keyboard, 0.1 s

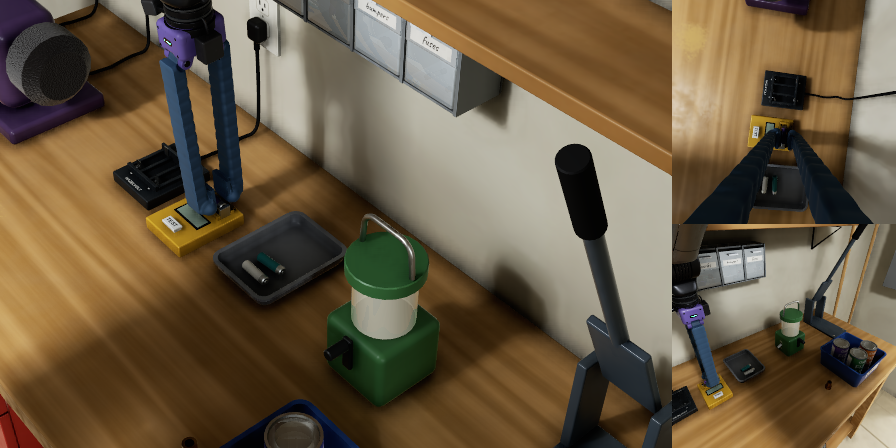R -174 1077 1305, 4 100 4, 76 -6 65, 17. Camera 1132, 1 66 75, 100 -1 0

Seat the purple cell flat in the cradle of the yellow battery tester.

> d1 r4 z9
